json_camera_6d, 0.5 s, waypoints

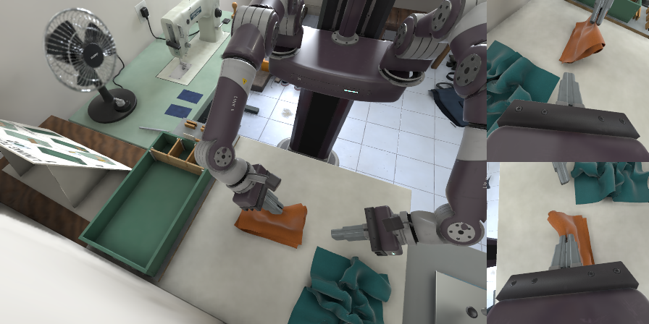R 80 113 592, 61 58 54, -32 81 -50, 3. L 229 176 578, -78 27 57, 10 -84 53, 0. Base. Camera 657, -4 -54 -84
{"right": {"position": [0.080, 0.113, 0.592], "rotation": [0.724, -0.136, -0.676, -0.316, 0.806, -0.500], "gripper": 0.003}, "left": {"position": [0.229, 0.176, 0.578], "rotation": [-0.623, -0.472, -0.624, 0.104, -0.840, 0.532], "gripper": 0.000}, "base": [0.000, 0.000, 0.000]}

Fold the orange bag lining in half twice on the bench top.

{"right": {"position": [0.037, 0.091, 0.524], "rotation": [0.649, -0.006, -0.761, -0.512, 0.736, -0.442], "gripper": 0.002}, "left": {"position": [0.229, 0.176, 0.578], "rotation": [-0.623, -0.472, -0.624, 0.104, -0.840, 0.532], "gripper": 0.000}, "base": [0.000, 0.000, 0.000]}
